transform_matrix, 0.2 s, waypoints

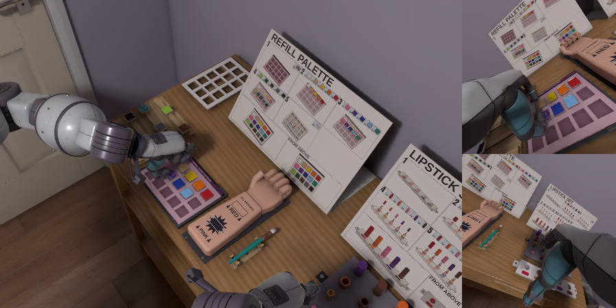R 626 -298 181, 0 0 -100, 100 0 0, 119, tips 21 -14 152, 30 130 154, 6 130 155. L 674 196 36, 10 7 -99, -99 -8 -10, 17, tips 24 -32 133, 25 -85 135, 9 -54 92. Camera 402 -493 1083, 33 49 -81, 83 -55 0
right matrix: -0.001 1.000 0.001 0.626 1.000 0.001 0.001 -0.298 0.001 0.001 -1.000 0.181; gripper: 0.119; thumb: 0.021 -0.014 0.152; index: 0.030 0.130 0.154; middle: 0.006 0.130 0.155
left matrix: 0.082 -0.992 0.095 0.674 -0.995 -0.076 0.066 0.196 -0.058 -0.100 -0.993 0.036; gripper: 0.017; thumb: 0.024 -0.032 0.133; index: 0.025 -0.085 0.135; middle: 0.009 -0.054 0.092

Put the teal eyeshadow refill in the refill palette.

right matrix: 0.000 1.000 0.001 0.626 1.000 0.000 0.000 -0.299 0.000 0.001 -1.000 0.182
left matrix: 0.092 -0.988 0.127 0.681 -0.993 -0.082 0.082 0.247 -0.071 -0.133 -0.989 0.039; middle: 0.009 -0.054 0.093
